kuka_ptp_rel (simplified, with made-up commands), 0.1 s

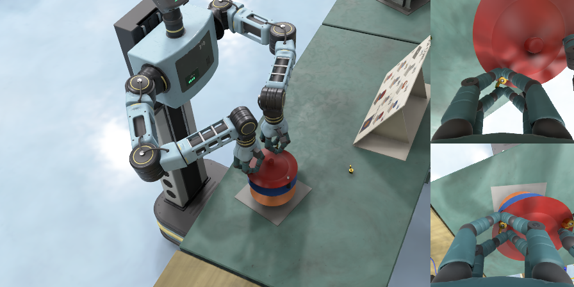R joints 78 52 -73 111 -95 99 159, 445 -198 974, 0 0 -100, 20 98 0, 0, tips 18 -8 131, 19 4 128, -19 13 132, -19 3 125. L joints 89 -1 -87 70 -92 93 -58, 472 -76 972, 0 0 -100, -63 -77 0, 0, tips 19 5 131, 19 -6 132, -19 -4 131, -19 8 131. Torso joints 693. Base. Camera 1097 -1034 2292, -46 49 -74, 81 57 -13

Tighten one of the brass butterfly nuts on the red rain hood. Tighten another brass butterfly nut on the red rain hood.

R: PTP_REL {A1 0.34, A2 0.01, A3 0.24, A4 0.04, A5 0.40, A6 0.39, A7 -6.27}
R: GRIP(0.2)
L: PTP_REL {A1 0.02, A2 0.02, A3 0.01, A4 0.12, A5 0.00, A6 0.02, A7 0.09}
